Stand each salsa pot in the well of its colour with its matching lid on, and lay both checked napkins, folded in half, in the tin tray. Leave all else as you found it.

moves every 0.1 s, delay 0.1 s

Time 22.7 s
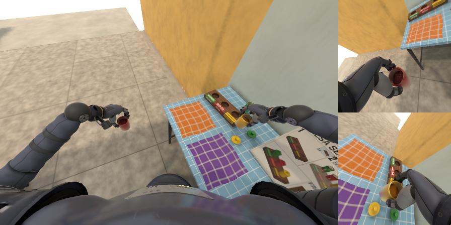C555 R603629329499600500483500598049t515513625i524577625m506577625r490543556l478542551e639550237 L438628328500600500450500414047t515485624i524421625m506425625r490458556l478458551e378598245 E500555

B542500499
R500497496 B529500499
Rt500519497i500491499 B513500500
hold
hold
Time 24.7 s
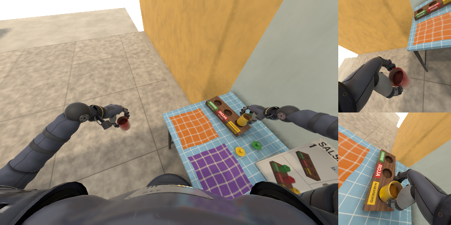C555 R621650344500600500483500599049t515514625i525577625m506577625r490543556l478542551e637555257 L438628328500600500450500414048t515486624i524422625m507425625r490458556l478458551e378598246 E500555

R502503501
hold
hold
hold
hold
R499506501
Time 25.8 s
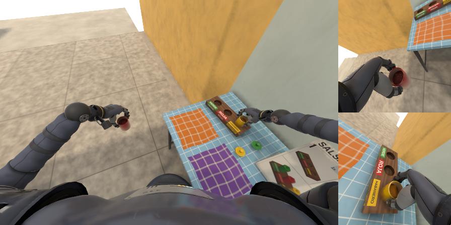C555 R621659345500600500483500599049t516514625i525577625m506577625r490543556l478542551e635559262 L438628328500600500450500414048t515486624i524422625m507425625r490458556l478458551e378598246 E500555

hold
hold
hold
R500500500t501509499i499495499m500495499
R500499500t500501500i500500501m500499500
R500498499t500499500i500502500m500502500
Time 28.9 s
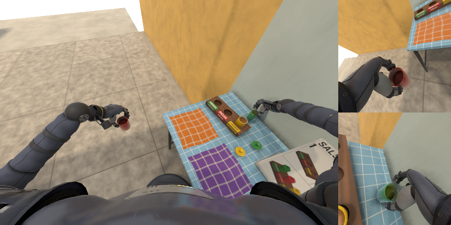C555 R652660363500600500534500594063t515507625i524586626m506585626r490540566l479539559e628566277 L438628328500600500450500414048t515486624i524422625m507425625r490458556l478458551e378598246 E500555

R500515500t500503500i500496500m500495500
R500505500t500503500i500496500m500495500
Rt500504500i500496500m500495500
Ri500495500m500494500
Rt500504500i500495500m500498500
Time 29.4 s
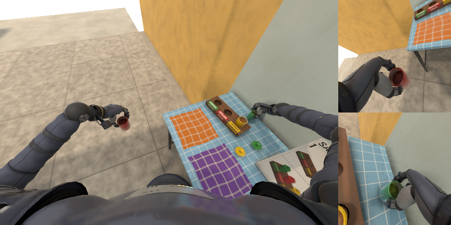C555 R652664363500600500534500594052t515511625i524579626m506578626r490540566l479539559e626569278 L438628328500600500450500414048t515486624i524422625m507425625r490458556l478458551e378598247 E500555

Rt500499500i500495500m500500499
Ri500494500
Rt500506499i499497499m500495499
Rt501514499i499495499m500492499r500500498l501501498
Rt501520497i499493498m500490498r500500497
Rt501519498m500492498l501500497
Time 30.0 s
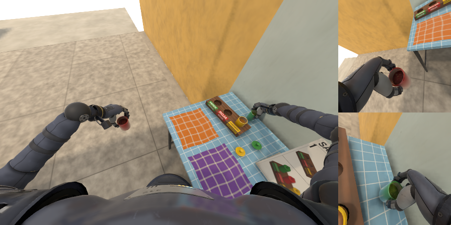C555 R652664363500600500534500594050t515512624i524576625m506576625r490540565l479539558e626569278 L438628328500600500450500414048t515486624i524422625m507425625r490458556l478458551e378598246 E500555

Rt501519498i499491499m500491498r500500497l501500497
R499497500r500500497
R496486502r500500497l500500498e503484501
R490474505m500490498r500500497l500500498e506476500
R477471512e504477501
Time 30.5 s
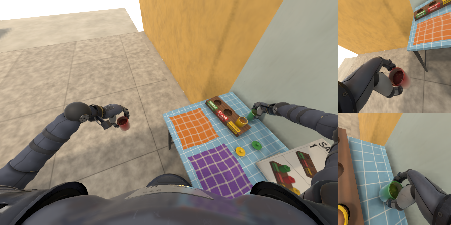C555 R651661363500600500534500594049t515512625i524576626m506576625r490540560l479539555e627564278 L438628328500600500450500414048t515486624i524422625m507425625r490458556l478458551e378598246 E500555

R463475517r500501497l500501498
R456480522
R455485524
R454489524r499501499l500501499
R454491523
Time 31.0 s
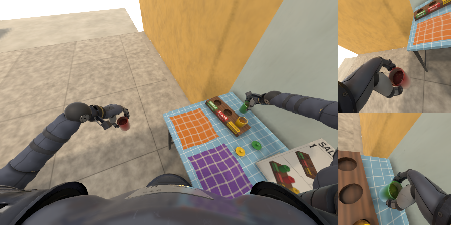C555 R630650374500600500534500594049t515512625i524576626m506576625r490541557l479540552e625559284 L438628328500600500450500414048t515486624i524422625m507425625r490458556l478458551e378598246 E500555

R454493523e483500524
R453495523t500519497r500502499l500501499e480500526
R454498524e477502526
R456501522
R463505518
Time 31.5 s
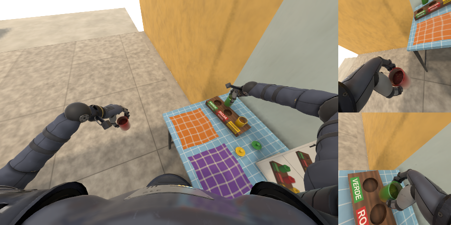C555 R606648387500600500534500594049t515512625i524576626m506576625r490543556l478542551e614560297 L438628328500600500450500414048t515486624i524422625m507425625r490458556l478458551e378598246 E500555

R473507513
R486505507
hold
hold
hold
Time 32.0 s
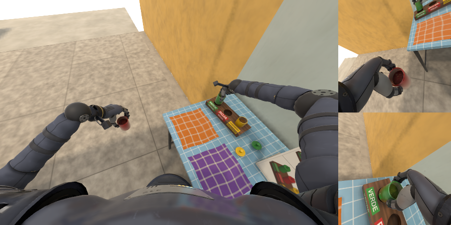C555 R596651392500600500535500594049t515512624i524576626m506576626r490543556l478542551e608563301 L438628328500600500450500414048t515486624i524422625m507425625r490458556l478458551e378598246 E500555

hold
hold
R501506501
R501513502
R501517501
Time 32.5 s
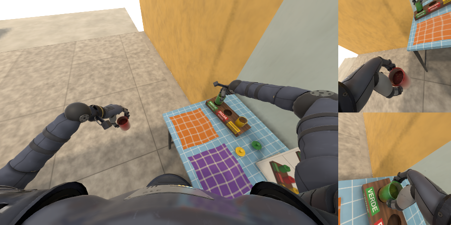C555 R596655392500600500534500594049t515512624i524576626m506576626r490543556l478542551e607565301 L438628328500600500450500414048t515486624i524422625m507425625r490458556l478458551e378598246 E500555

R500516500
R500512500
R499508500
R500503500
Rt502518498m500490497
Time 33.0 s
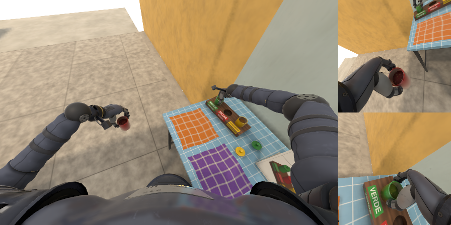C555 R596660392500600500534500594049t515512624i524576626m506576626r490543556l478542551e605569302 L438628328500600500450500414048t515486624i524422625m507425625r490458556l478458551e378598246 E500555

R501500499
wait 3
Rt500510499i499496499m500495499
Rt499500500i500500501m500499500
R500499500t500499500i500502500m500502500
R500497500t500498500i500503500m500503500
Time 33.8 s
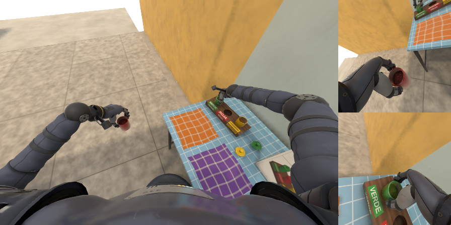C555 R596660392500600500534500594052t515510625i524577626m506577625r490543556l478542551e605569302 L438628328500600500450500414048t515486624i524422625m507425625r490458556l478458551e378598246 E500555

R500495500t500497500i500504500m500504500
R500491500t500493500i500509500m500509500r500499502l500499501
R500483500i500508500m500508500r500497503l501498505e506486499
R500475500t500498500r500498506l500499503
R500470499t500502500r500499504l501499506
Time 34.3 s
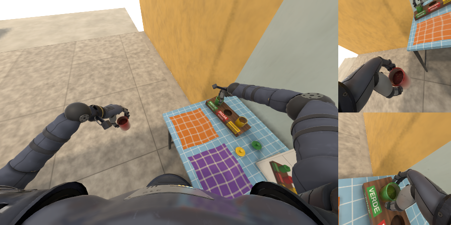C555 R596654392500600501534499594067t515504625i524586626m506586625r490541558l478540554e607564302 L438628328500600500450500414048t515486624i524422625m507425625r490458556l478458551e378598246 E500555

R498469496500499500500l501499504
R491472483500493500500r500500502
R484477469499487500500r500500502l500500502
R480482459499483500500r500500502l500500502e527482474
R478486454500482500500r500500502
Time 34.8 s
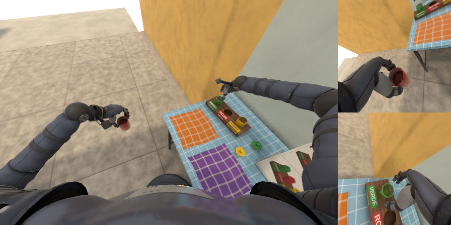C555 R592639384500600500522500597066t515506625i524587626m506587625r490540563l479539559e619554292 L438628328500600500450500414048t515486624i524422625m507425625r490458556l478458551e378597246 E500555

R476489452500482500500r500500502
R476490453499482500500r500500502
R476490454499482500500
R475492453499482501500e516493474
R475492452500481501500e514494474
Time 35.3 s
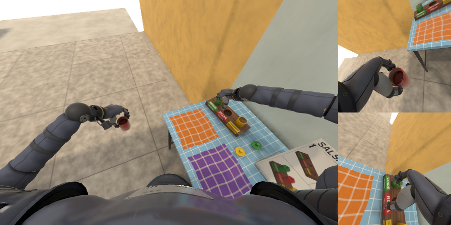C555 R579634359501600501489500599066t515506625i524587626m506587625r490540566l479539560e630551277 L438628328500600500450500414048t515486624i524422625m507425625r490458556l478458551e378598246 E500555

R476492452500481500500e512497475
R476492452499482500500e511498476
R477493454499483500500e509498479
R480494461499485500500
R484495470499488501500
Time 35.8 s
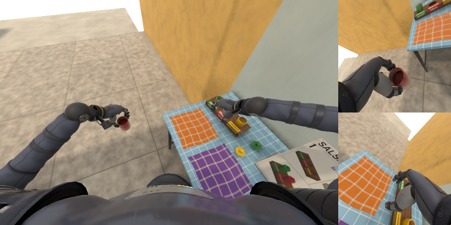C555 R566629334500600501458499591066t515506625i524587626m506587625r490540566l479539560e635549264 L438628328500600500450500414048t515486624i524422625m507425625r490458556l478458551e378598247 E500555

R491498483499493501500
hold
R500501500500500500500
hold
hold
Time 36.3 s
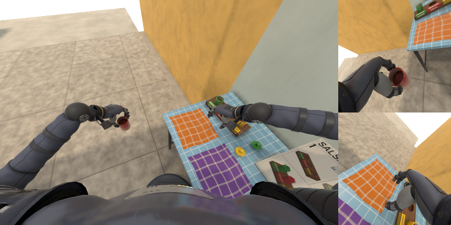C555 R563628328500600500450500587066t515506625i524587626m506587625r490540566l479539560e636549262 L438628328500600500450500414048t515486624i524422625m507425625r490458556l478458551e378598246 E500555

hold
B500500496
B500500488
B500500479
L501499500 B500500470
R502500499 B500500463
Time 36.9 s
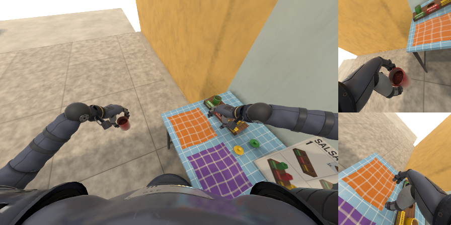C555 R563628328500600500450500587066t515506625i524587626m506587625r490540566l479539560e636549261 L438628328500600500450500414048t515486624i524422625m507425625r490458556l478458551e379598248 E500555

L501499500 B500500455
L501499500 B500500448
B500500441
L501499500 B500500436
B500500431
